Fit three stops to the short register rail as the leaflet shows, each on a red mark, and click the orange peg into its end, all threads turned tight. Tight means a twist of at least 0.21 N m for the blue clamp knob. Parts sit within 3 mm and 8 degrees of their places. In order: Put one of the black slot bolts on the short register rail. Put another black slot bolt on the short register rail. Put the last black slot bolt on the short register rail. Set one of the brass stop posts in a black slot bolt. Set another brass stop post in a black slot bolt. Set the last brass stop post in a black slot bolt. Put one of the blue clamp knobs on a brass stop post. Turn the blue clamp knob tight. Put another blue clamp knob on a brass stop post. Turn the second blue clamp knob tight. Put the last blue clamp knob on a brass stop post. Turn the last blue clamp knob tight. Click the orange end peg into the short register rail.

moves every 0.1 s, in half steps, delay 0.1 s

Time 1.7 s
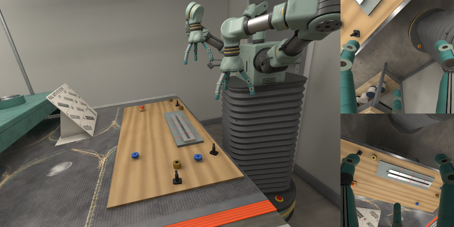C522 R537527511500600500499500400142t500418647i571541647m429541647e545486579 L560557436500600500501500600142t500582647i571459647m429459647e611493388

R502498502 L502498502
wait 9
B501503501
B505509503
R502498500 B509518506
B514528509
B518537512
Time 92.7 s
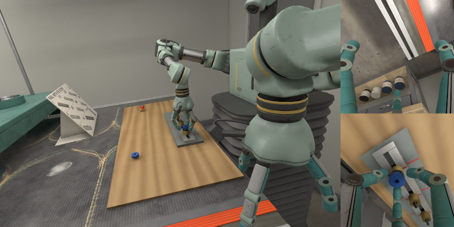C522 R507593439500600501428500569041t500472646i525514646m475514647e493508502 L534567309500600500482500598142t500582647i571459647m429459647e604502298

R502498502498362500500
R502498502500362500500
R502498502500360500500
R502498502500360500500t500504500i497498500m504498500
R500498504500362500500i496498500
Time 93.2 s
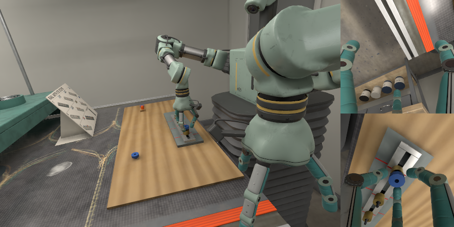C522 R507593439500600500407500463041t500472646i525514646m475514647e494503500 L534567309500600500482500598142t500582647i571459647m429459647e604502298

R500496502500370500500t500504500i496498500m504498500e507480489
R500498504500408500500t500504500i496498500m504497500
R502498502500452500500t500502500i497498499m503498499
R502498502500484500500t500511495i486492493m514491493
Rt500520490i475486485m525486485
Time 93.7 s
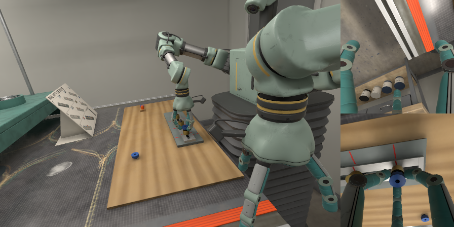C522 R507593439500600500454500411029t500477646i520512646m481511647e495500499 L534567309500600500482500598142t500582647i571459647m429459647e604502298

Rt500522489i473485483m527485483
Rt500520490i475486484m525486484
R502496502500508500500t500519491i476487486m524487486
R502496502500546500500t500518491i477487486m523487486
R502496502500590500500t500517492i478488487m522487487
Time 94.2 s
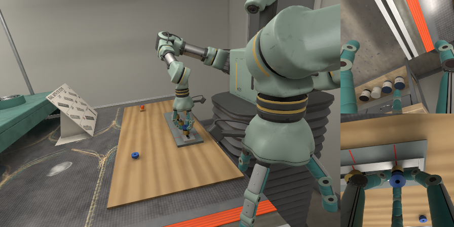C522 R507593439500600500454500411024t500480645i518510645m483510645e495500499 L534567309500600500482500598142t500582647i571459647m429459647e604502298

R500498502498624500500m521487487
R500498504498636500500t500516492i478490488
R502498504500638500500t500514494i480492490m517488490
R502496504500640500500t500516493i478491489m519487489
R502496502500640500500e496514500
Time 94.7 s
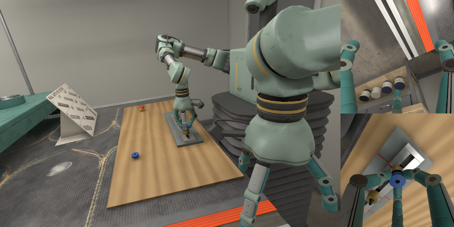C522 R507593439500600500404500474024t500480645i519509645m483511645e494504501 L534567309500600500482500598142t500582647i571459647m429459647e604502298

R500498502500640502500t500515493i479492489
R500498502500638502500m518487489
R502498504500638500500t500514494i481493490m517488490
R502498504500638500500
R500498504500640500500t500513494i482493491m516488490
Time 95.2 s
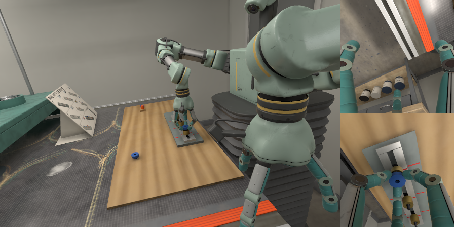C522 R508593439500600500436500577025t500480646i518510645m483510646e493509503 L534567309500600500482500598142t500582647i571459647m429459647e604502298

R500498502500640500500m516489491
R502498502500640502500
R502498502500638502500t500513494i483493491
R502498504500638500500
R502498504500638500500t500512494m516489491
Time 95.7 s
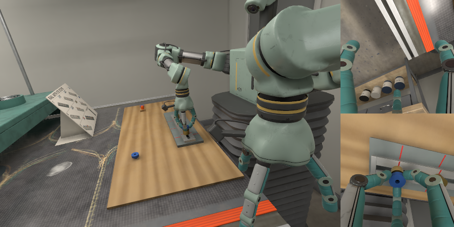C522 R507593439500600500534500594025t500479646i518510646m482510646e491515505 L534567309500600500482500598142t500582647i571459647m429459647e604502298

R502498504500640500500i483493492
R502498502500640500500e496526498
R502498502500640500500
R502498502500638500500t500514494i482492491m517489490
R502498502500638500500
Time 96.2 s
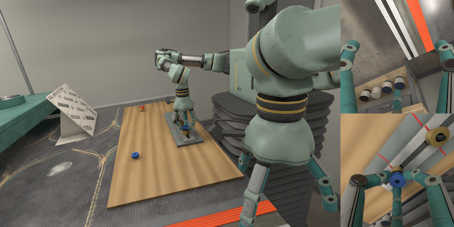C522 R508593439500600500596500527025t500479645i518510646m482510646e490520506 L534567309500600500482500598142t500582647i571459647m429459647e604502298

R502498502500638500500i481492490
R502498502500640500500
R502498504500640500500
R502498504500636500500t500510495i486494493m513491493
R502498502500614500500t500503499i495498498m505497498
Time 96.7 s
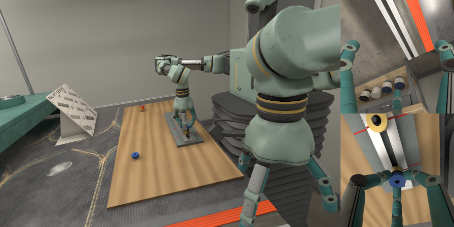C522 R508593439500600500572500431025t500479646i518510646m482510646e489528507 L534567309500600500482500598142t500582647i571459647m429459647e604502298

R502498502500588500500t500499500i501500500m499500500
R502498502500552500500t500498500i502501500m498501500
Rt500497500i502502500m497501500
Rt500496500i503503500m497502500
Rt500497500
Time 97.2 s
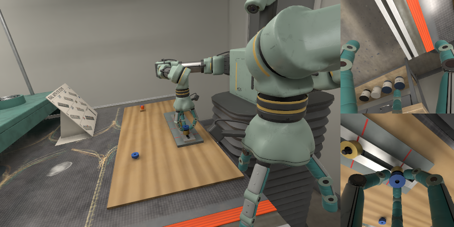C522 R508593439500600500520500402031t500476646i520511646m480511646e489534507 L534567309500600500482500598142t500582647i571459647m429459647e604502298

R502496502500500500500t500498500i503502500m497502500
R502496502500492500500t500498500
R502496502500454500500i502501500
R502498502500410500500t500498501m499501501
R500498502500376500500i501501501
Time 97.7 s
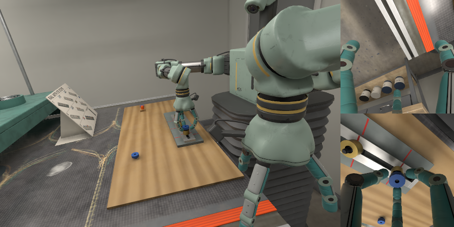C522 R508593439500600500533500406039t500473646i524514646m476513646e489532506 L534567309500600500482500598142t500582647i571459647m429459647e604502298

R502498504500364500500
R500498504500362500500
R502498504500362500500e504458498
R502498502500362500500
R502496502500362500500
